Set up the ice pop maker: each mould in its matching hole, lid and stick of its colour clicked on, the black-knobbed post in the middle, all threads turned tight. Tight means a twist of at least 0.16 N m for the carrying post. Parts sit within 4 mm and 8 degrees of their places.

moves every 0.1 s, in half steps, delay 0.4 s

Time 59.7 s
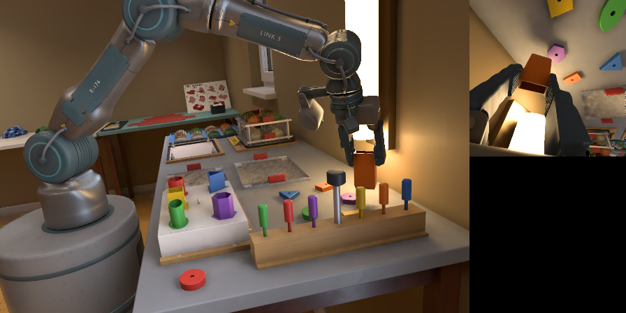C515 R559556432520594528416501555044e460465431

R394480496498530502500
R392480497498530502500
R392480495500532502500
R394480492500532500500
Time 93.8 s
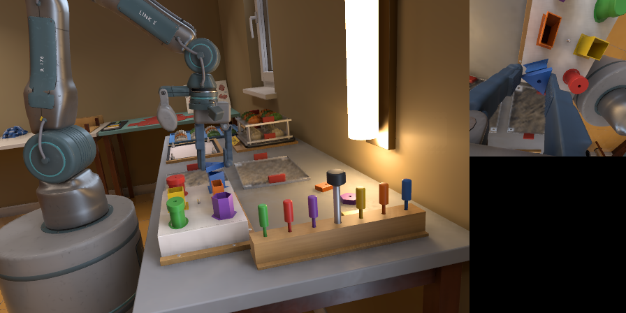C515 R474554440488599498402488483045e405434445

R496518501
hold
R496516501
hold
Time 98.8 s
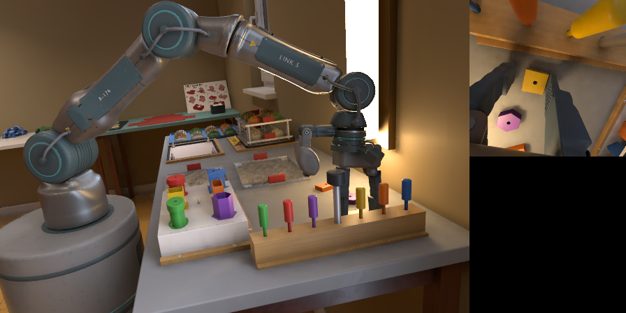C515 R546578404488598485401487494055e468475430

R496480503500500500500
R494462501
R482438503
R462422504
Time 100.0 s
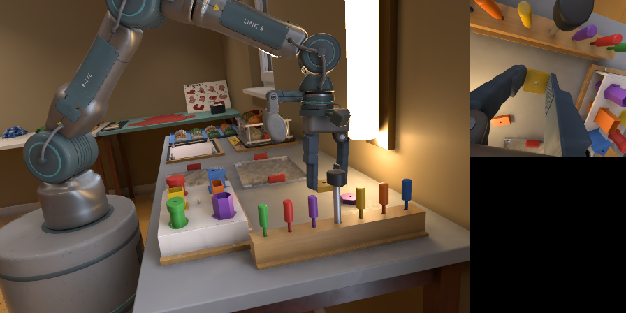C515 R529559406490598485401488492039e451456433

R389480513500496502500
R391480513500496502500
R391480513500496502500
R391480515
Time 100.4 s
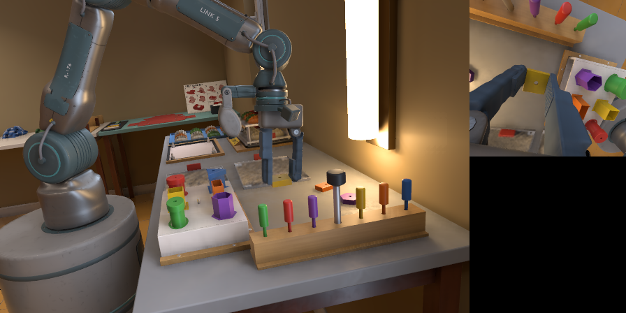C515 R507555409490598485401488490039e433444436

R389482513500496502500
R391484513
R397490512500496502500
R411496512
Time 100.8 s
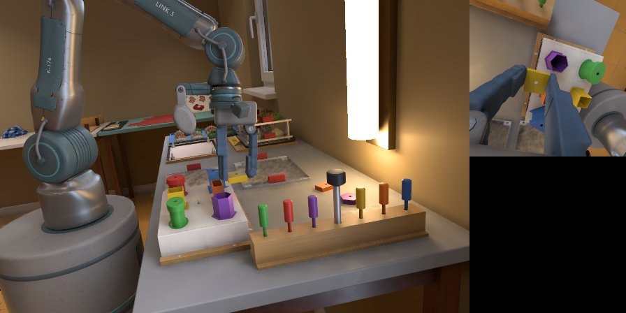C515 R485551412490598484402488487039e414437440

R434506508498498502500
R460512506
R482510503
hold
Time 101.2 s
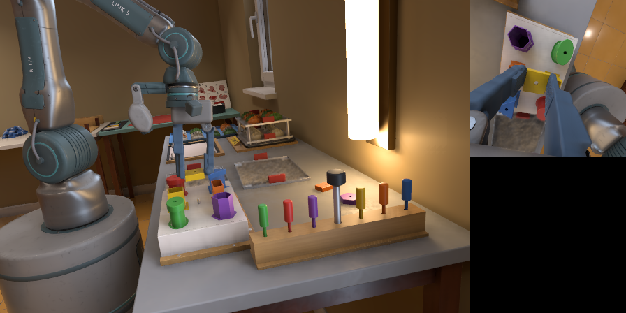C515 R463549414490598484402488484039e393433444

hold
hold
R498510498
R498520498
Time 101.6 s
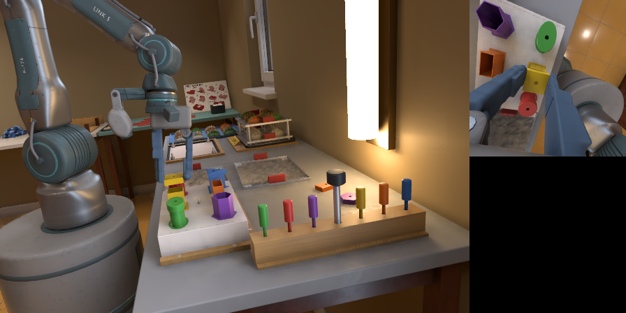C515 R454551416490598483402487483039e386433446

R498522498
R498516500
R498514500
R496516501
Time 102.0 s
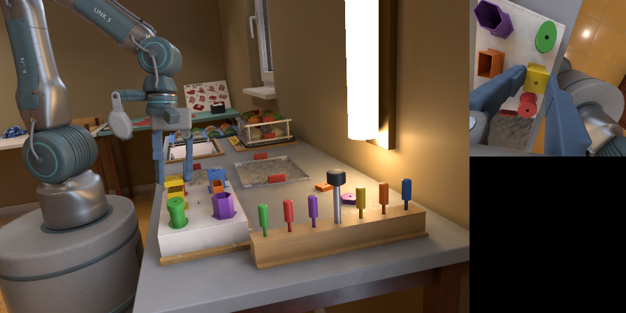C515 R454552415489598484402487483039e387433446

R498518500500502500500
R496516499
R496516499
hold
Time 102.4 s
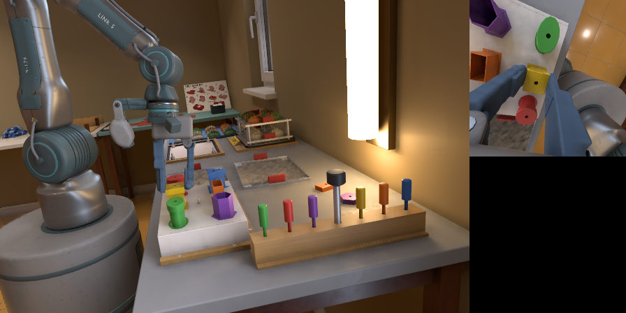C515 R454556415489598484402487483039e390433445

hold
R498510498
R496504499498500502507
R496502501
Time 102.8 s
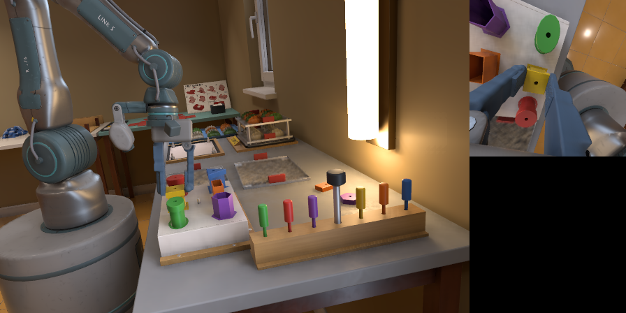C515 R454558415490598484402487484039e391433445

R496500501498500500510
R496498499
R496494499
R496482501
R498468502500500500507
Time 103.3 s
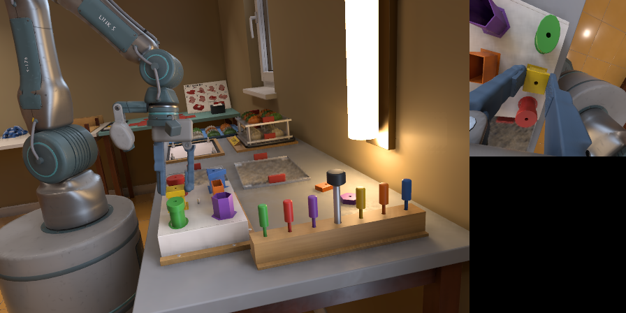C515 R454558415489598483402487484043e391433445

R521456505
R548456507502500500500
R581474512506504501500
R600498517510506500500
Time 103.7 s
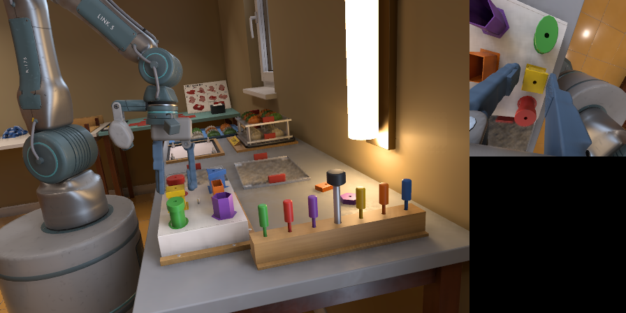C515 R453556415489598483402487484053e390433445

R610514519512508500500
R608518520512506498500
R608518520510506498500
R608520520510506498500
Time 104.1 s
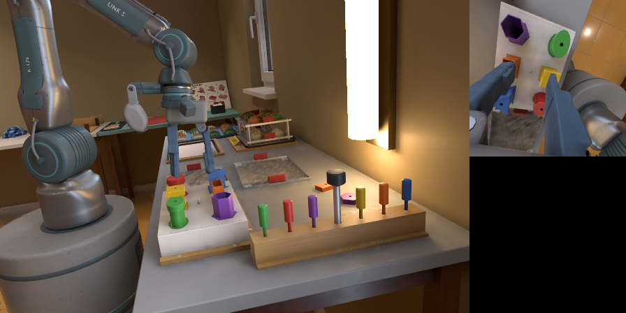C515 R465549417489598486402487486056e393433444

R608520520510506498500
R608520520510504498500
R608518520510504498500
R610520519510506498500
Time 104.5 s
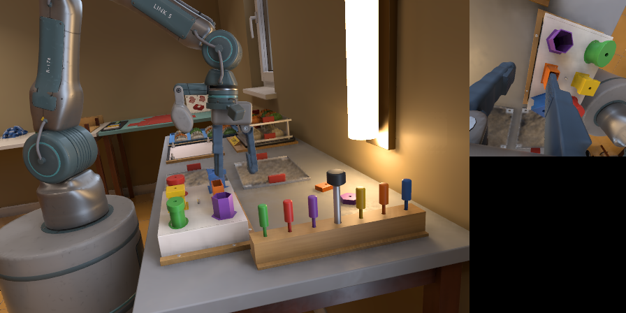C515 R488553421488599494401487489056e415437440

R608520520510506498500
R608520520510506496500
R608520520510506496500
R606520520510506498500
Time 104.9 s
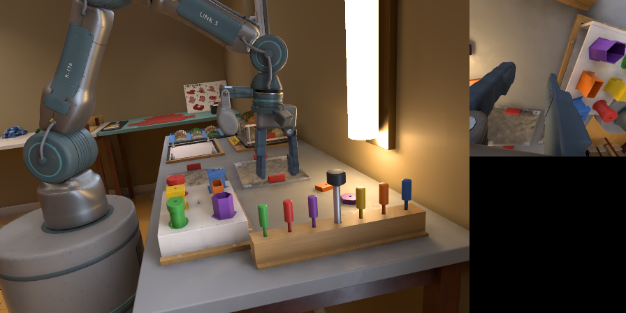C515 R510557424487599501401487492056e435445438

R600522519510506498500
R587526515510506498500
R560526511
R535524507
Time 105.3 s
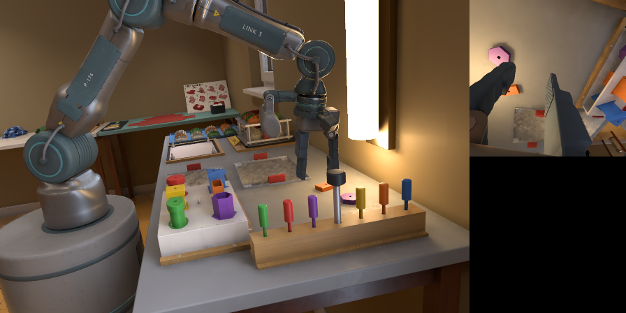C515 R533562428487599508401488495056e453458436

R515512504
hold
hold
hold
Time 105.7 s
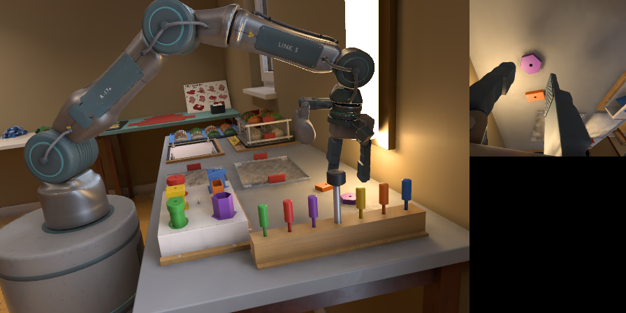C515 R549567431487598514401487497056e467473435

R498510500
R500524500
R500536500
R502538500
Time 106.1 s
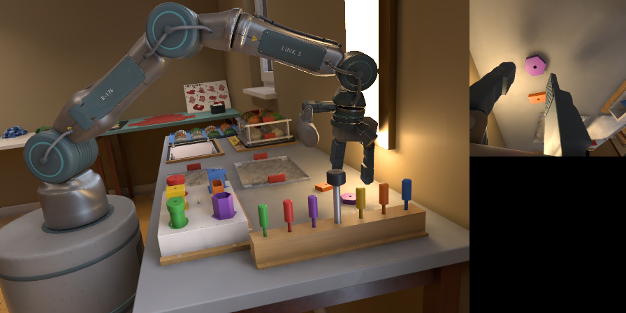C515 R550569431488598514401488498056e469475435

R500530500
R500518502
R500508502
hold
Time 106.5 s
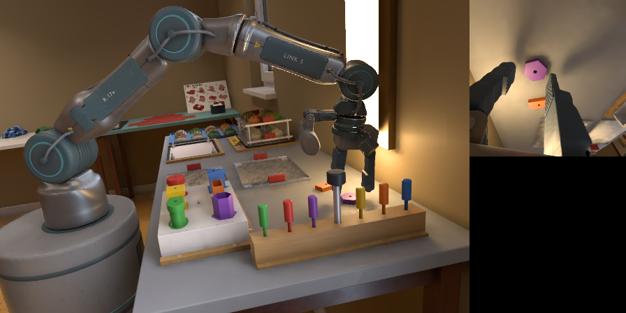C515 R551574431488598514401488498056e470477434

hold
R496496501500500500460
R496496501500500500460
R498496500500500500460
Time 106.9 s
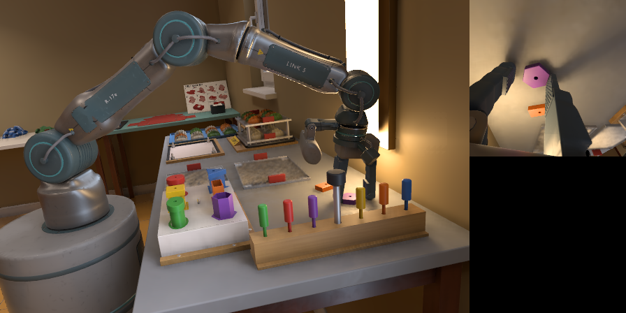C515 R551579431488598514401488498056e472480434

hold
R498498500500500500460
hold
R496494501
R492482501
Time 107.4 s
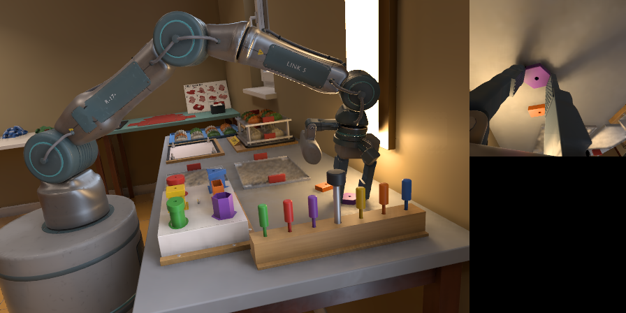C515 R551578431488598514401488498041e472480434

R486466498500502498500
R460452488500504498500
R434446476500508500500
R412446469500512500500
R404452468500516502500
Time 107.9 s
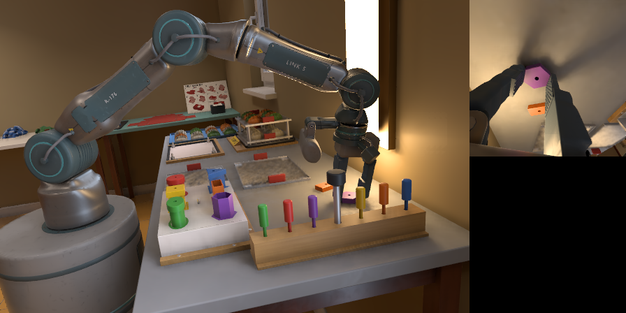C515 R551577431488598514401488498041e471479434

R398458467500516502500
R397462465498516502500
R397464465498516502500
R397462465500516502500
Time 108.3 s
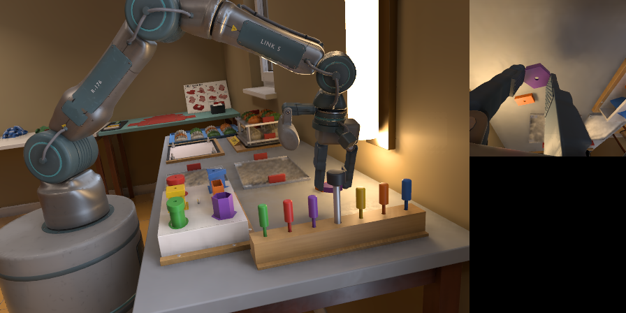C515 R537567426490598515401489504041e461466433

R399462465500514502500
R399462463500514502500
R399464465498514502500
R397466465498516502500
